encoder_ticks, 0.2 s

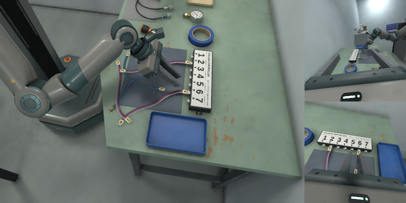R joints 37 30 -34 107 -158 83 35, 738 -230 863, 68 4 -73, 6 -100 0, 28. L joints 36 20 9 90 94 -91 127, 683 211 1049, 28 -95 -14, -96 -28 -3, 128. Torso joints 692. Camera 735 -687 1498, -9 48 -87, 98 21 2
2464,2386,1658,3268,249,2988,2449,28,2457,2280,2154,3075,3114,1015,3496,128,692

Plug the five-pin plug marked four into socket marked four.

2480,2339,1628,3303,211,3056,2485,28,2457,2280,2153,3074,3114,1015,3495,128,692
